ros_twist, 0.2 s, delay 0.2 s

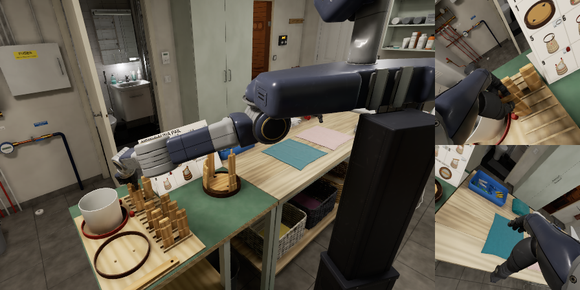R 501 -198 1232, 0 0 -100, 95 30 0, 96, tips 15 -12 123, 21 106 124, 4 106 125, -13 107 122, -28 104 102. L 433 652 1032, 7 -13 -99, -89 -46 -1, 0, tips 15 -37 124, 16 -60 125, 7 -44 66, -10 -41 58, -22 -41 53. Base. Camera -480 456 1645, 88 -17 -45, -21 -98 -4

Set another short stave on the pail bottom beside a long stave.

right_twist: {linear: {x: 0.000, y: 0.000, z: 0.000}, angular: {x: 0.00, y: 0.00, z: 0.00}}
right_gripper: {position: 0.096}
right_thumb: {thumb_x: 0.000, thumb_y: 0.000, thumb_z: 0.000}
right_index: {index_x: 0.000, index_y: 0.000, index_z: 0.000}
right_middle: {middle_x: 0.000, middle_y: 0.000, middle_z: 0.000}
right_ring: {ring_x: 0.000, ring_y: 0.000, ring_z: 0.000}
right_little: {little_x: 0.000, little_y: 0.000, little_z: 0.000}
left_twist: {linear: {x: 0.110, y: -0.160, z: 0.124}, angular: {x: 0.02, y: -0.06, z: -0.18}}
left_gripper: {position: 0.000}
left_thumb: {thumb_x: 0.000, thumb_y: 0.000, thumb_z: 0.000}
left_index: {index_x: 0.000, index_y: 0.000, index_z: 0.000}
left_middle: {middle_x: 0.000, middle_y: 0.000, middle_z: 0.000}
left_ring: {ring_x: 0.000, ring_y: 0.000, ring_z: 0.000}
left_little: {little_x: 0.000, little_y: 0.000, little_z: 0.000}
cmd_vel: {linear: {x: 0.000, y: 0.000}, angular: {z: 0.00}}
